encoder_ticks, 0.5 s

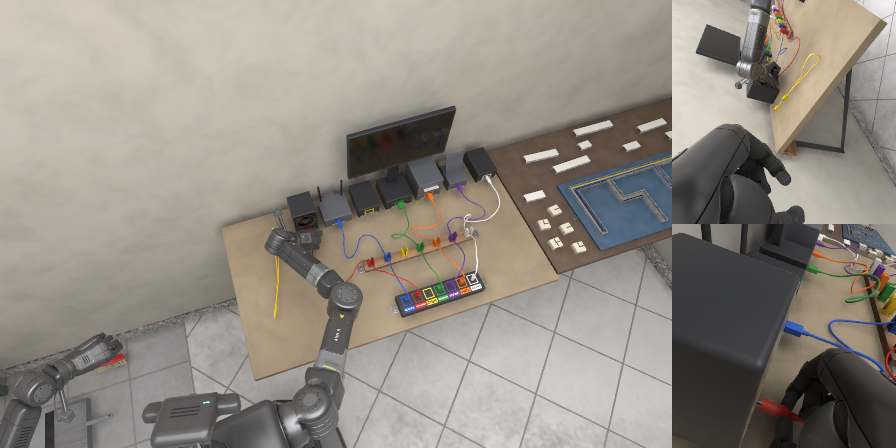R joints 70 38 -69 65 29 -94 131, 624 -420 15, 34 -6 -94, -18 -98 0, 0, tips 17 37 105, 18 57 108, 6 44 70, -10 41 62, -21 39 56. L joints 67 77 -45 121 106 -60 -54, 430 242 225, 49 -5 -87, -5 99 -9, 11, tips 15 -28 124, 15 -65 125, 6 -43 74, -10 -40 66, -21 -39 60. Torso joints 250. Base. Camera -108 -259 1461, 45 -17 -88, -40 -91 -4
2839,2479,1264,2790,2382,978,3540,0,17,37,105,18,57,108,6,44,70,-10,41,62,-21,39,56,2809,2920,1531,3429,3257,1370,1428,11,15,-28,124,15,-65,125,6,-43,74,-10,-40,66,-21,-39,60,250,0,0,2048

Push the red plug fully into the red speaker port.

2845,2466,1265,2764,2380,989,3531,0,19,46,102,20,47,102,6,44,64,-10,41,57,-21,41,52,2809,2919,1530,3427,3256,1369,1428,11,15,-27,124,15,-66,125,6,-43,74,-10,-40,65,-21,-39,60,250,0,0,2048
